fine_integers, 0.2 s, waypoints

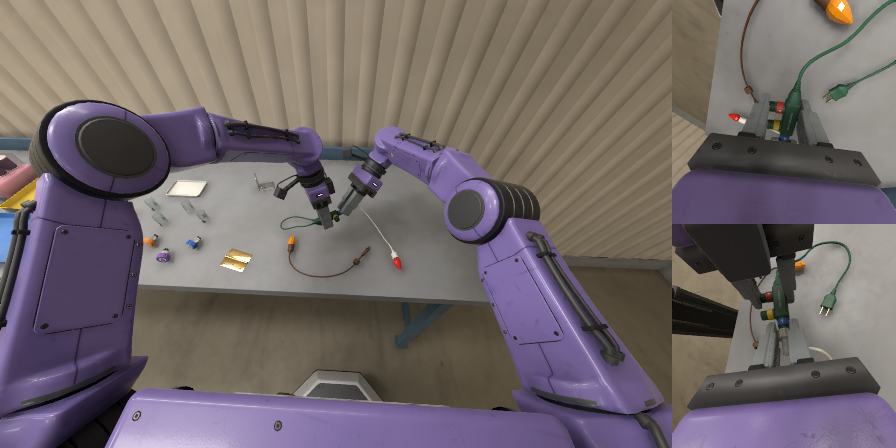R 572 1 115, -44 54 -72, 89 36 -28, 17. L 535 56 105, -19 -23 -95, 89 36 -27, 39. Camera 127 4 593, 63 3 -78, 5 -100 0
57186,144,11471,-14318,-19049,-2264,1733,53545,5566,10532,-16936,-25615,4704,3942

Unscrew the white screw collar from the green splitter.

57082,253,11272,-14255,-19067,-2301,1227,53467,5626,10503,-16963,-25627,4585,2943
